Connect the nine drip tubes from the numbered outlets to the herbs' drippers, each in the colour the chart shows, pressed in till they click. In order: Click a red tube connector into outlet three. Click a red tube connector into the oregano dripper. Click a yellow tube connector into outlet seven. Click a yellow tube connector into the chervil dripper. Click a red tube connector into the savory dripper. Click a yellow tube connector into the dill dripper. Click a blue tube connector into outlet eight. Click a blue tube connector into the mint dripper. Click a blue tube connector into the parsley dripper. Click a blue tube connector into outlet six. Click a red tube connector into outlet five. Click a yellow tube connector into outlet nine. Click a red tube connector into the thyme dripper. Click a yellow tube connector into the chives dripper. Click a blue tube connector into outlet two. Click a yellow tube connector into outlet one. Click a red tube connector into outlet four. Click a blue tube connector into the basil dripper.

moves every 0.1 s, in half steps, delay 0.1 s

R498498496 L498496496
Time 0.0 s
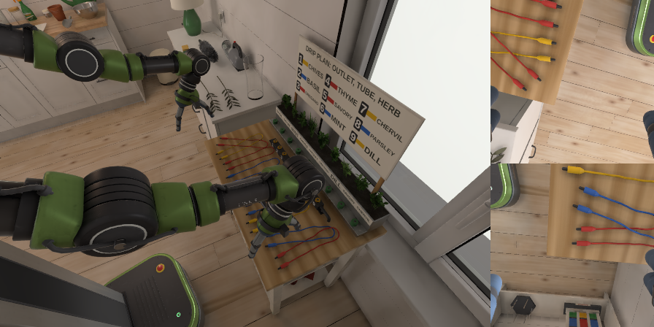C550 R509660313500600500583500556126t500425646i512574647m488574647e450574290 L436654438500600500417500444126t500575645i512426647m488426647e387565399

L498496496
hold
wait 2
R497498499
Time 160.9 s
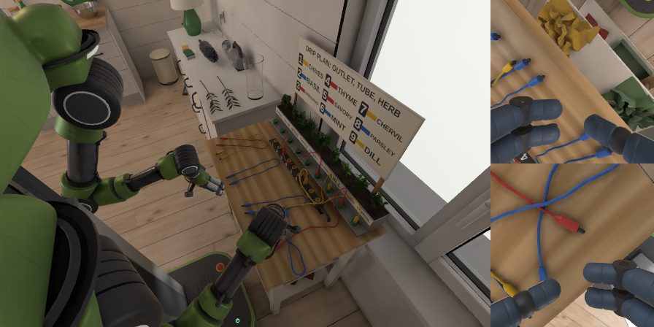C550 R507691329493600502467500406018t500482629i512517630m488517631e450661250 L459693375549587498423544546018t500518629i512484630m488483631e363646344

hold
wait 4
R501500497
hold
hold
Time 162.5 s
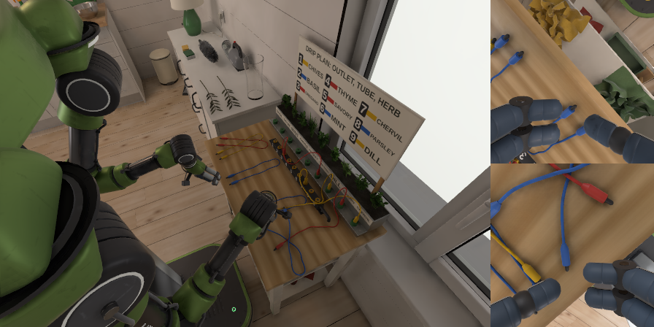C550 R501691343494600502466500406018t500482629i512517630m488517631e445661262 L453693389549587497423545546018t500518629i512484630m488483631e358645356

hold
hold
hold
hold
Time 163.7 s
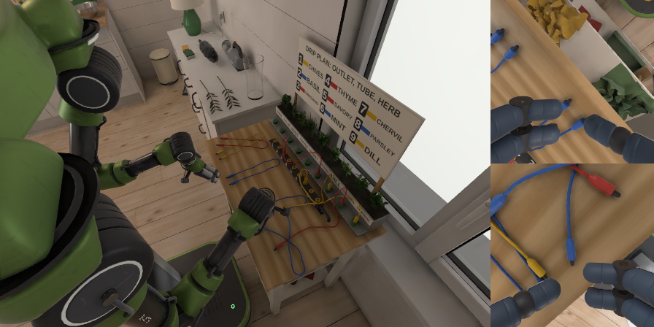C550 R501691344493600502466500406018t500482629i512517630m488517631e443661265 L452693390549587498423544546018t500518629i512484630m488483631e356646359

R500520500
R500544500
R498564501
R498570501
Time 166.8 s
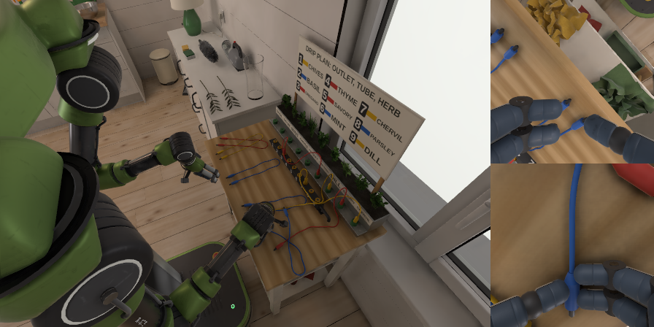C550 R501713344494600502466500406004t500489626i512510629m488510630e441661262 L452693390549587498423544546018t500518629i512484630m488483631e356646359

R500468500
R500462500
R500460500500498500500
R500470500
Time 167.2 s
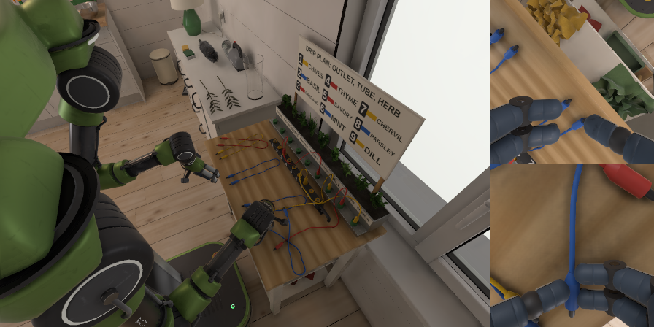C550 R501709344493600502466500406004t500489626i512510630m488510630e441661262 L452693390549587498423544546018t500518629i512484630m488483631e356646359

hold
hold
hold
hold
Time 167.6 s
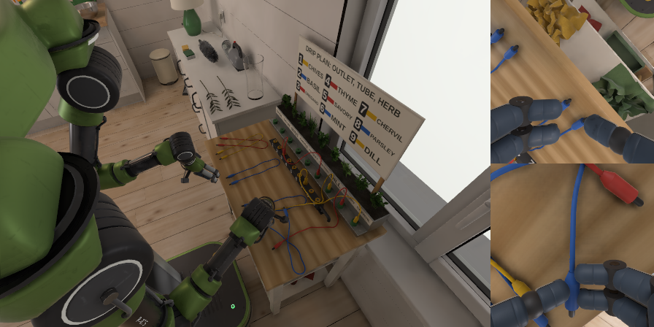C550 R501705344493600502467500406004t500489626i512510630m488510630e442661263 L452693390549587498423544546018t500518629i512484630m488483631e356646359

R485498490
R472496477
R455496463
R448496453
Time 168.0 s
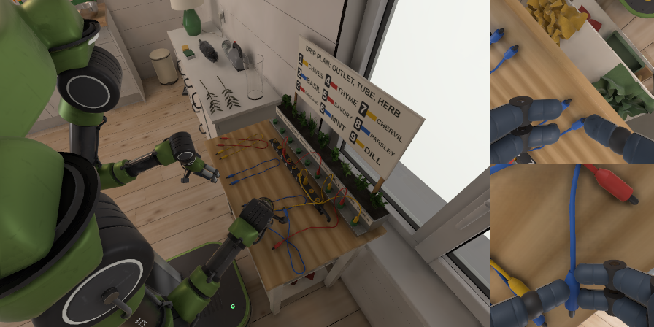C550 R499705343493600502467500406004t500490626i512510630m488510630e440661261 L452693390549587498423544546018t500518629i512484630m488483631e356646359

R448496444
R453496437
R465494430
R479494425
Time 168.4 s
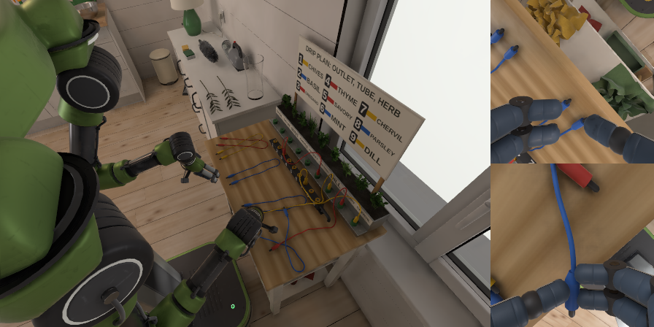C550 R490704333494600503467500406004t500490626i512510630m488510630e429656249 L452693390549587498423544546018t500518629i512484630m488483631e356646359

R496490423
R508488426
R516488433
R519488442
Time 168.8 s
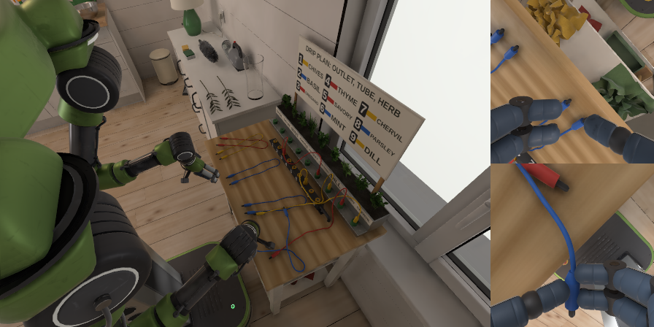C550 R489702320493600503467500406004t500490626i512510630m488510630e419653249 L452693390549587498423544546018t500518629i512484630m488483631e356646359

R519492451
R516492462
R510496477
R505498488
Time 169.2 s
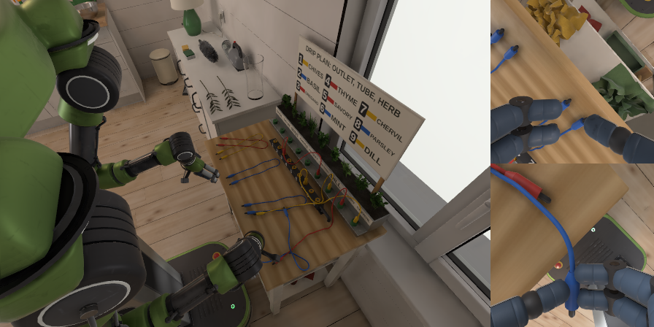C550 R492701312493600503467500406004t500490626i512510630m488510630e414652253 L452693390549587498423544546018t500518629i512484630m488483631e356646359

hold
hold
hold
hold
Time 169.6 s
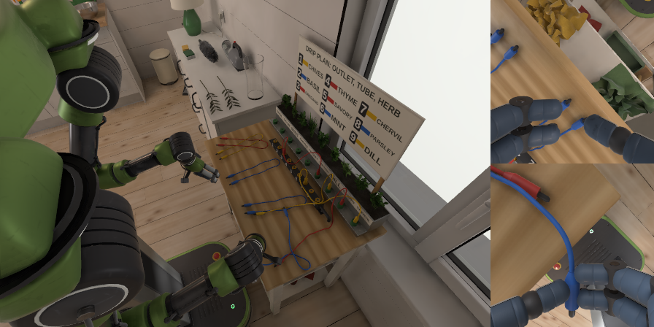C550 R493701311493600502467500406004t500490626i512510630m488510630e414652254 L452693390549587498423544546018t500518629i512484630m488483631e356646359

R521492498498492496500
R544484497498484492500
R568476496495474487500
R582472497496468484500
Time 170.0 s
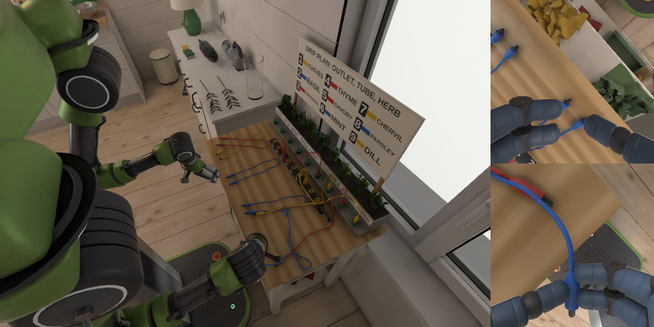C550 R495700310495600502470500404004t500490626i512510630m488510630e416654256 L452693390549587498423544546018t500518629i512484630m488483631e356646359

R590470502495464482500
R593468509497462481500
R592470519499462480500
R590472529500462482500
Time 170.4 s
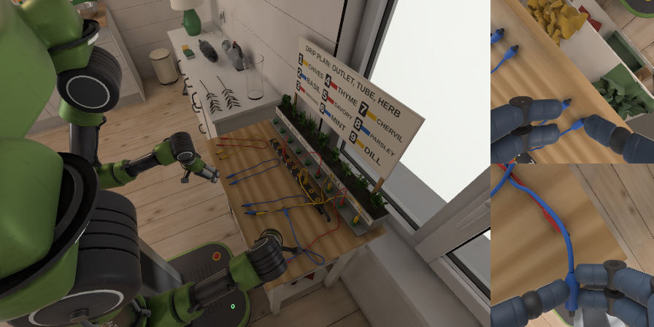C550 R512694311507600499493500400004t500490626i512510630m488510630e431659265 L452693390549587498423544546018t500518629i512484630m488483631e356646359

R586474543501462481500
R583476549501462481500
R576478555503464480500
R571480553504466482500
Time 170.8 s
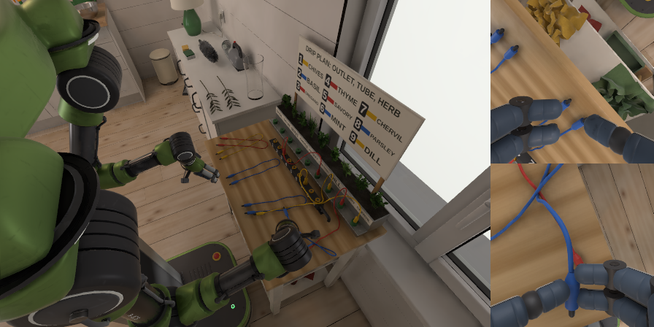C550 R525691317516599502513500401004t500490626i512510630m488510630e442661269 L452693390549587498423544546018t500518629i512484630m488483631e356646359

R562482549505468484500
R553486540504474486500
R534490525502482492500
hold
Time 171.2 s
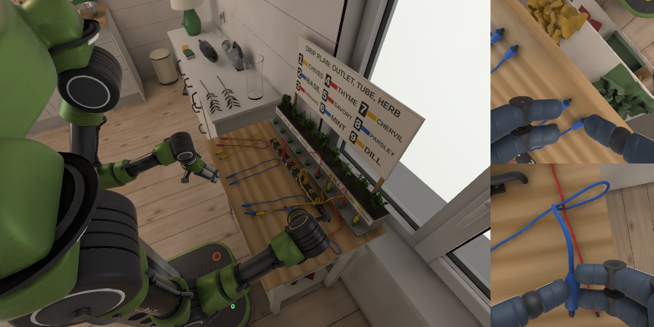C550 R537688326525597508531500405004t500490626i512510630m488510630e453662274 L452693390549587498423544546018t500518629i512484630m488483631e356646359

hold
hold
hold
hold
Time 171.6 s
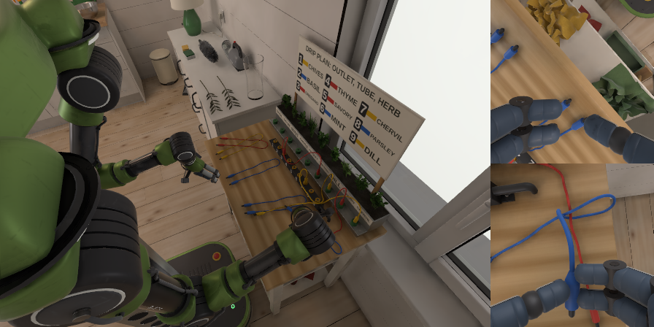C550 R539687327526596509535500406004t500490626i512510630m488510630e456662275 L452693390549587498423544546018t500518629i512484630m488483631e356646359

R499478514502496495500
R499456532505488488500
R499446566507476483500
R500452595508468480500
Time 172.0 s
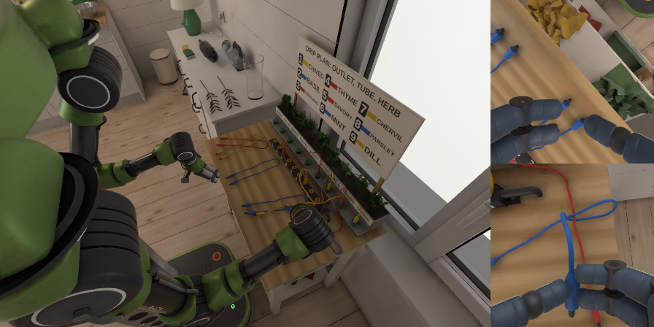C550 R539684329528595511537499407004t500490626i512510630m488510630e456661275 L452693390549587498423544546018t500518629i512484630m488483631e356646359

R501460617506462481500
R504466627506460481500
R509470633507460483500
R516474629509464484500
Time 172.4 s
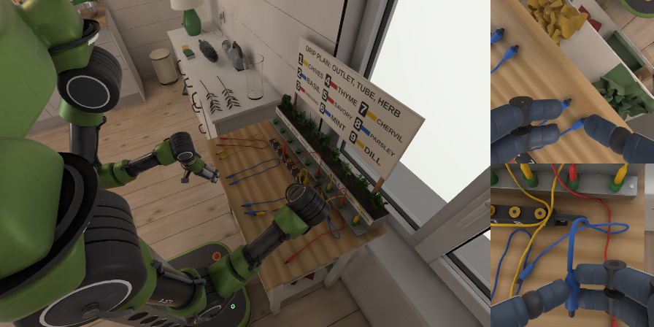C550 R540677347536591520555497417004t500490626i512510630m488510630e463661280 L452693390549587498423544546018t500518629i512484630m488483631e356646360

R520482610521472475500
R524490587535482463500
R527502567546490451500
R531512558551496443500
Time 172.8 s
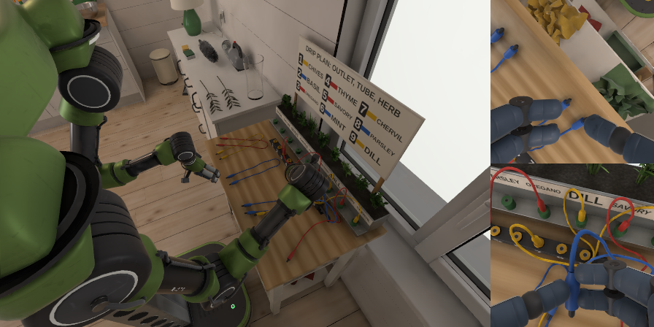C550 R544673368543583536569496427004t500490626i512510630m488510630e468659286 L452693390549587498423544546018t500518629i512484630m488483631e356646360

R532532548550500440500
R530552540547502439500
R520562525546502442500
R512562510548498445500
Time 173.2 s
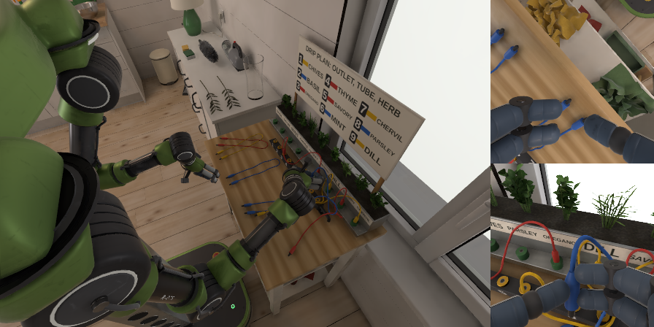C550 R549677379564552556569494428004t500490626i512510630m488510630e460661280 L452693390549587498423544546018t500518629i512484630m488483631e356646359

R508558498544502450500
R507556492536508454500
R506554494523512463500
R505552497514512475500
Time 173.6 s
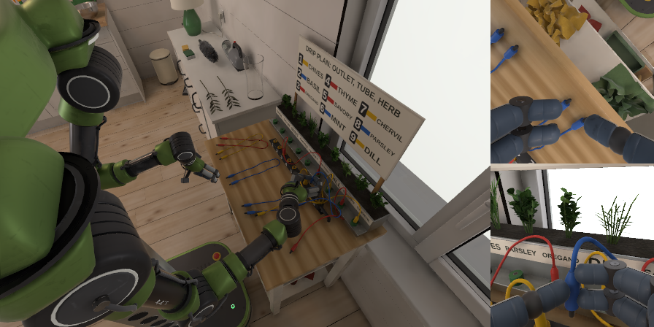C550 R552687381575512565565492425004t500490626i512510630m488510630e456661278 L452693390549587498423544546018t500518629i512484630m488483631e356646359

R504538498
hold
hold
hold
